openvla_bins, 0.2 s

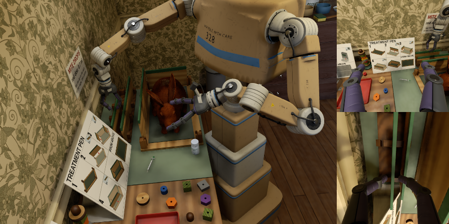R -290 -24 1425, 13 78 61, 99 -12 -5, 24, tips 0 -21 146, 0 20 146. L 12 9 983, -87 33 36, 9 -62 78, 126, tips 0 75 146, 0 -74 147. Base. Camera 984, -12 -78 -61

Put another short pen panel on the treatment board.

128 128 129 128 128 128 49 128 128 128 128 128 128 128 127 128 128 128 128 255 128 128 128 128 128 128 128 128 128
